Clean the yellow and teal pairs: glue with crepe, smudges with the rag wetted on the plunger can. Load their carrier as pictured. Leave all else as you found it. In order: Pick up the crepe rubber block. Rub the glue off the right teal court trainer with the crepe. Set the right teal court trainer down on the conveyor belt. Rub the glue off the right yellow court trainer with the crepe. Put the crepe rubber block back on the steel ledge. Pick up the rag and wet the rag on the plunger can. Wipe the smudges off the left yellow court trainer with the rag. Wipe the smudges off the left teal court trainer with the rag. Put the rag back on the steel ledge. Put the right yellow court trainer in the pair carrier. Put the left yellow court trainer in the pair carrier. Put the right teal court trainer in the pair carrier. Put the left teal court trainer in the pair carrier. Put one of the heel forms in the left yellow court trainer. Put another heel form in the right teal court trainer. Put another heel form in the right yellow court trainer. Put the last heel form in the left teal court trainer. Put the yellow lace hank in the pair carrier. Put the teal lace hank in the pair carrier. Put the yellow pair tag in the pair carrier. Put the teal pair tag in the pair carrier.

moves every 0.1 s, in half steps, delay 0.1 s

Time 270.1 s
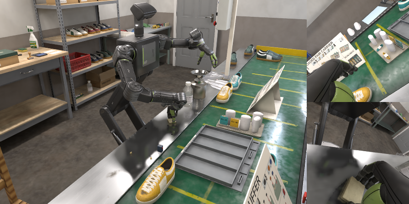C526 R523710603500600500470500596048t516517624i521580625m504580625r487575621l473576609e466639560 L588638672499600500416499555096t515512623i521394624m504394625r487393622l472396602e577618755

Rt500520496i500487499m500492499r500498500
Rt499516497i500489499m500493499r500499500
R498494500t499513498i499491499 L501500502
R498472500i499489499m500492499e502480492 L522510510503502497500
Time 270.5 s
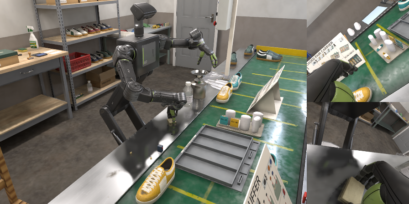C526 R523710603500600500470500596050t515515624i521580626m504580626r487574621l473576609e466639560 L589638672499600500416499555096t515512623i521394624m504394625r487393622l472396602e577618755

R498444501t501520496i499487498m500491498e499470487 L545522517505504495500
R498420501t501526495i500485498m500489498 L568534527507506496500
R498408501t502528493i500484497 L582542534510508494500
R498416501t502529493r500499500 L590546536510510492500
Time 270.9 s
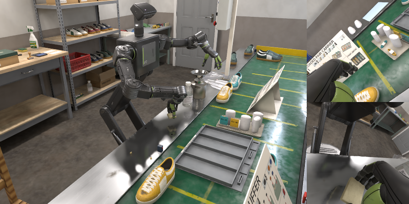C526 R523695603501600499470501596049t515515624i521579625m504580626r487574621l473576609e465632557 L603645677502600506419498558096t515512623i521394624m504394625r487393622l472396602e574619761

R498438501 L592546535509510490500
R498466500t501526494 L590546536509508490500
Rt501525495 L590546536509508490500
Rt501524495i499485498 L590546534509508490500
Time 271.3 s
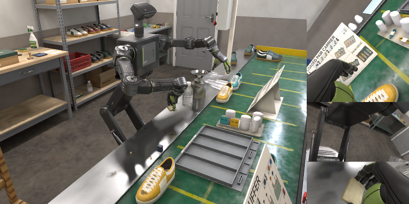C526 R523686603500600500471501596049t515516624i521580625m504580626r487573621l473576609e464629556 L623656685509599513423499564096t515512623i521394624m504394625r487393622l472396602e571621764

Rt501523495i499486498 L590546534509508490500
Rt501521496i499487498m500491498 L589544534509508490500
L589544534509510490500
Rt501520496 L589546534509510488500
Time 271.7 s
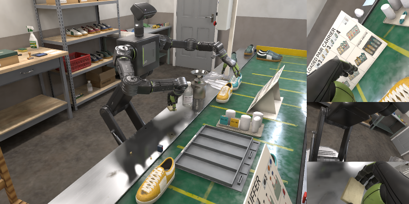C526 R523686603500600500471500596049t515515624i521580625m504580626r487573621l473576609e465629556 L643666693516597519427499568096t515512623i521394624m504394625r487393622l472396602e572624762

Rt501521496r501500500 L590546534509508488500
L589544534509508490500
Rt501524495i500486498m500490497r501499500 L585542531507508489500
L571534523507508489500
